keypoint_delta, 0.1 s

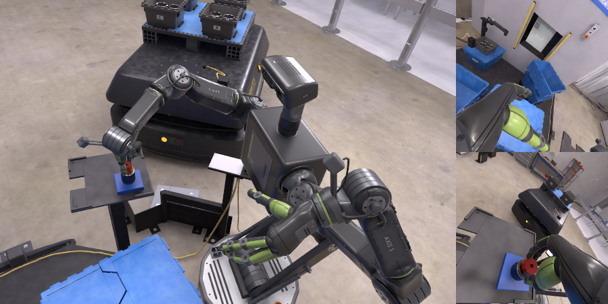R -265 818 805, 0 100 -1, -6 1 100, 28, tips 15 24 124, 24 67 125, 7 69 125, -10 40 58, -21 40 52. L 75 500 370, -76 43 48, 39 -28 88, 96, tips 15 12 123, 21 -106 124, 4 -106 125, -13 -107 122, -28 -104 102. Base. Camera 1840, 7 67 74, 99 -10 0

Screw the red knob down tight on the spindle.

R501500501489500496509500504t500498500i500502500m500502500r500500501l500500502 L500500500500500501500500501 B500500500
